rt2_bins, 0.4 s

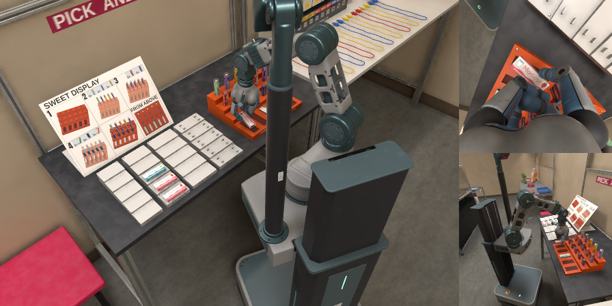R 465 62 928, 7 2 -100, 97 24 7, 0, tips 0 23 127, 22 0 160, 0 -18 94, -22 0 160. Base. Camera -615 425 1875, 68 -18 -71, -31 -95 -6

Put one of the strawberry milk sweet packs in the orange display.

0 148 89 118 124 126 164 255 128 128 128 128 128 128 128 128 128 128 128 128 128 128 128
